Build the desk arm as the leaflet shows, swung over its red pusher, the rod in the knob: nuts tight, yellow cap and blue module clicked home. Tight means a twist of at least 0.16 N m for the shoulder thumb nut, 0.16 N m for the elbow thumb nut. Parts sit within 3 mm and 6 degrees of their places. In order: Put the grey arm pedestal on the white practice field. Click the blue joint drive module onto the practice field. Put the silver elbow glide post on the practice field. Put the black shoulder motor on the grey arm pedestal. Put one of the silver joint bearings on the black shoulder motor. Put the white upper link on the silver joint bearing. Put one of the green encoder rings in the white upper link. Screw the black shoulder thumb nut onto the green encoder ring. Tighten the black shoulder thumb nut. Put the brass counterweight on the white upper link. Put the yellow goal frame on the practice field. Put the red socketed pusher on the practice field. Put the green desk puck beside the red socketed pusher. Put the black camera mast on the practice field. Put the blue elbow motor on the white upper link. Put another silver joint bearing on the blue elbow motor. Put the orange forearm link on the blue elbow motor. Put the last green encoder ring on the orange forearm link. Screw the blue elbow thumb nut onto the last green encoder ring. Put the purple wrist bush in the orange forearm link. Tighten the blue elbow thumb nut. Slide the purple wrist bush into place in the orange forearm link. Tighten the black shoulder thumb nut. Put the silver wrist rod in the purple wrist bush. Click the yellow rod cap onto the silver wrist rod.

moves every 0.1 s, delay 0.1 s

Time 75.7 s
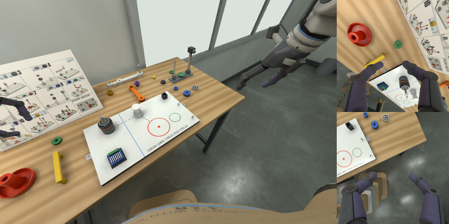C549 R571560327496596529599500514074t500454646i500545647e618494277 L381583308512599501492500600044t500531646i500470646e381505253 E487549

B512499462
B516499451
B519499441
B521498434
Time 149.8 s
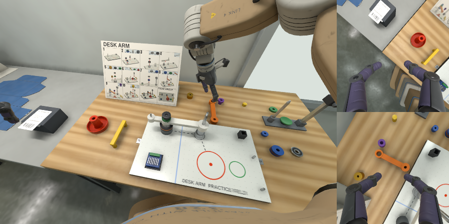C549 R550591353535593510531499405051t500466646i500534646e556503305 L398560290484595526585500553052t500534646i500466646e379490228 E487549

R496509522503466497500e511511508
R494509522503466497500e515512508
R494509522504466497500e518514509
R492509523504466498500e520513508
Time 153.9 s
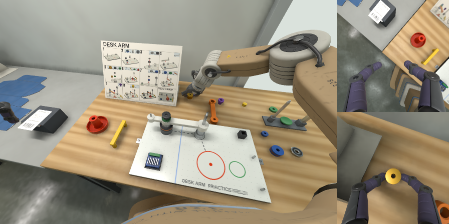C549 R536620384493586551599500514030t500477646i500524646e576533314 L397560290484595525585500553052t500534646i500466646e379490228 E487549

Rt500517494i500476492
Ri500476491
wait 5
R500498499
hold
hold
hold
R501485497500499500500
R500471493500497500500
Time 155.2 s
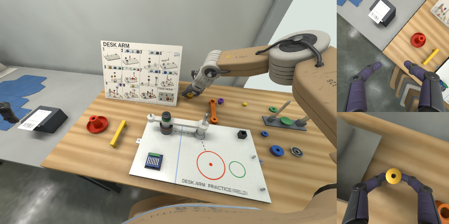C549 R536620384493586551599500514030t500478646i500524646e576533314 L397560290484595525585500553052t500534646i500466646e379490228 E487549

R494458481500494500500
R489454467500491500500
R481456457500489500500
R475462452500487500500
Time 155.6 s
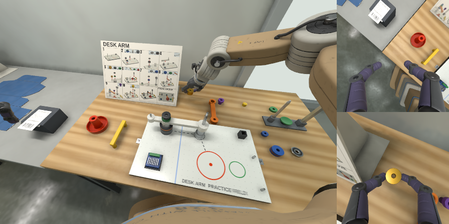C549 R533605377488585551597500522030t500478646i500524646e582522312 L398560290484595525585500553052t500534646i500466646e379490228 E487549

R469468451499486500500
R464471451499485500500
R459476454499485499500e482479495
R454478456499484499500e474481496
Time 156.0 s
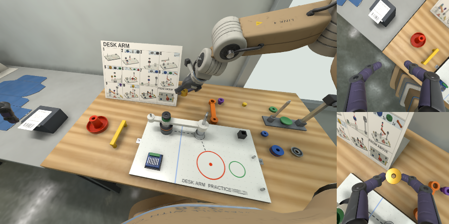C549 R520591357478585548591500541030t500478646i500524646e583512309 L397560290484595525585500553052t500534646i500466646e379490228 E487549

R449481460499485500500e468485496
R447485463500485500500
R445491469500487500500
R447496476500489501500
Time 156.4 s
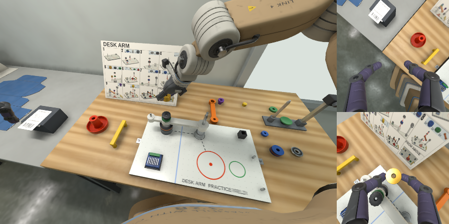C549 R499584341469585542580499560030t500478646i500524646e570505307 L397560290484595525585500553052t500534646i500466646e379490228 E487549

R459503484499492501500
R473507490500495501500
R488505496
R497501498500499500500
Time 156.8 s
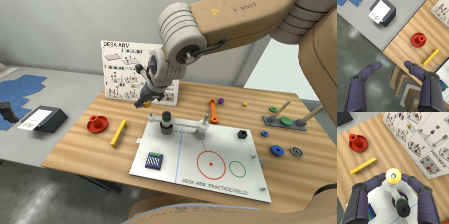C549 R481585334465586538572500569030t500478646i500524646e557506307 L398560290484595525585500553052t500534646i500466646e380490228 E487549

hold
hold
hold
hold
hold
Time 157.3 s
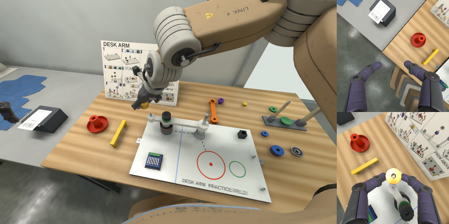C549 R479586334464586537572500570030t500478646i500524646e555507307 L398560290484595525585500553052t500534646i500466646e380490228 E487549

hold
R502498499
R503498499
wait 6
R506499494
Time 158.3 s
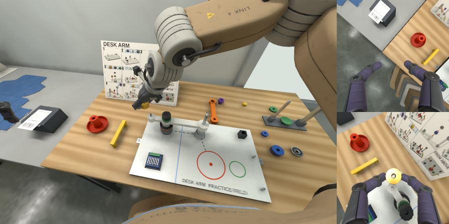C549 R480586334464586537572500570030t500478646i500524646e556507307 L398560290484595525585500553052t500534646i500466646e379490228 E487549

R512500488
R515501485
R514503485
R509506490
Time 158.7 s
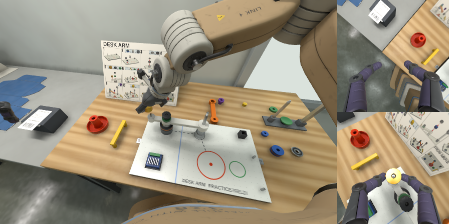C549 R484587329464585537572500570030t500478646i500524646e558506307 L398560290484595525585500553052t500534646i500466646e379490228 E487549

R505508494
R503507497
R502506499
R501507499
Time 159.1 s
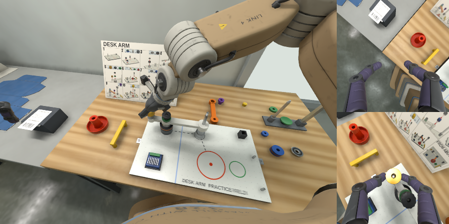C549 R486590327464586537572500570030t500478646i500524646e559507308 L398560290484595525585500553052t500534646i500466646e379490228 E487549

R501509499
R501508499
R501506499
hold
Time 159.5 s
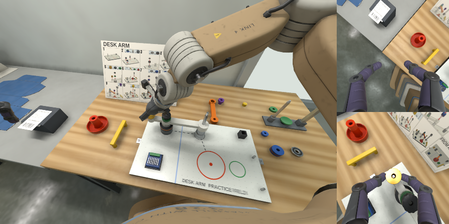C549 R485594327464586537572500570030t500478646i500524646e559510309 L398560290484595525585500553052t500534646i500466646e379490228 E487549

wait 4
Rt500508498i500487497
Rt500501500i500499500
Rt500498500i500502500
Rt500496500i500504500
Rt500489500i500509500
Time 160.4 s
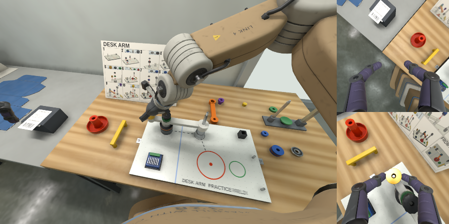C549 R485595327464586537572500570034t500476646i500526646e558511309 L398560290484595525585500553052t500534646i500466646e379490228 E487549

Rt500488500i500510500
Rt500492500i500506500
R502499499i500502500
R502492499 L507503502500502500500
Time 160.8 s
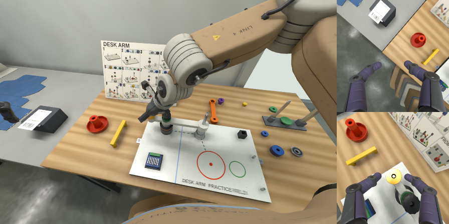C549 R485595327464586537572500570053t500465646i500535646e558511309 L398560290484595525585500553052t500534646i500466646e379490228 E487549

R502478499i500499500 L515510508500504500500
R509465500e513477492 L527520515500509500500
R523457500499500499500t500501500e526471489 L538530522500515500500
R539457500497500498500 L546536526500520500500t500495500i500505500
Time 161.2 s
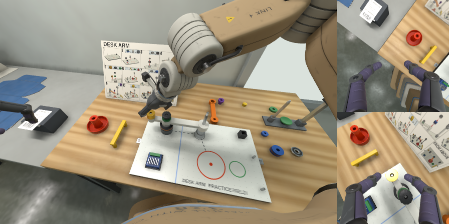C549 R488585327464586537572500570053t500465646i500534646e561506307 L405567295487596526589500545052t500534646i500466646e381490234 E487549

R554462500496500496500 L549539528501524500500
R563468500496500496500 L550539529501526499500t500495500
R566475500495500495500 L549539529501526499500t500495500i500505500e522518544
R567479500495500495500 L548538528501524499500t500496500i500505500
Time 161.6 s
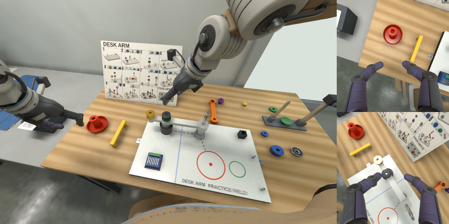C549 R510570327468589533572500570052t500466646i500534646e582496301 L425583307496596528599500513043t500530646i500471646e389495253 E487549

R568482500495500495500 L547538528501522499500t500497499i500504499
R568485500495500495500e550505476 L541533525501518499500t500499500i500502500
R570487500495500495500e545504471 L533526520502513499500t500496499i500504499
R569489499496500495500e539505470 L520515512502508499500t500501500i500499500
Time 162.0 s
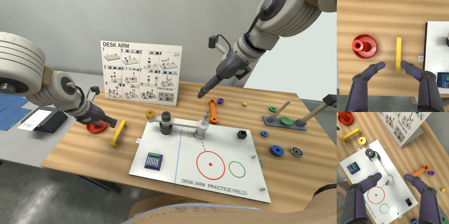C549 R538564327473592527571500570052t500466646i500534646e606498291 L444599318504596528599500484035t500526646i500475646e401504269 E487549

R568490498496500495500e534506470 L508506504t500497499i500504499
R559492499496501496500e525505475 Lt500501501i500499501
R547494499497501497500e516505483
R531496499
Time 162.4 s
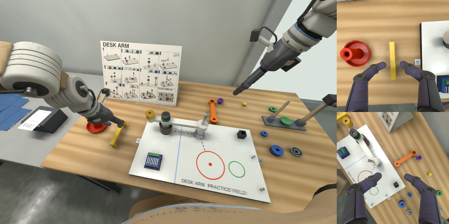C549 R565560327477595522572501570052t500466646i500534646e621501278 L447602320506596529598500479032t500524646i500476646e404507273 E487549

R514498499 Lt500501500
L499499499
R500499499500500498500
hold
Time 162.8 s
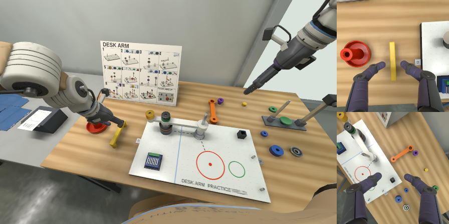C549 R571560327478595522572501570052t500466646i500534646e624502275 L447602320507596529598500479034t500526646i500475647e404507273 E487549

hold
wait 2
R498498499 L499499499
R497498499
hold
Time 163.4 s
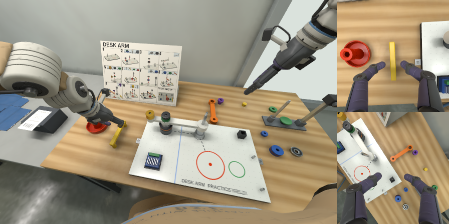C549 R571560327479595522572500570052t500466646i500534646e624502276 L447602320507596529598500479034t500526646i500475647e404507273 E487549

hold
hold
L498508498
L498518498500499501500
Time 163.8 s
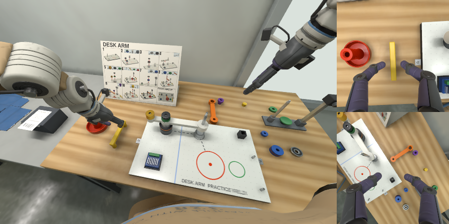C549 R570560327479595522572500570052t500466646i500534646e624502276 L447603320506595529598500479034t500526646i500475647e404508273 E487549

L498525498
L499525498
L499520498
R499498498 L499512498
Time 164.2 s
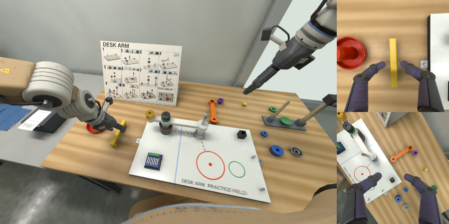C549 R570560327479595521572500570052t500466646i500534646e624502276 L447613320505596529598500480034t500526646i500475647e405513276 E487549

L499506498
hold
hold
Lt500495500i500505500
hold
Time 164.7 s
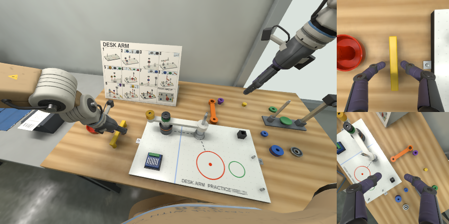C549 R570560327479595522572500570052t500466646i500534646e624502276 L447615320505596529598500480034t500526646i500475647e405516277 E487549

Lt500495500i500505500
Lt500495500i500505500
Lt500495500i500505500
Lt500495500i500505500
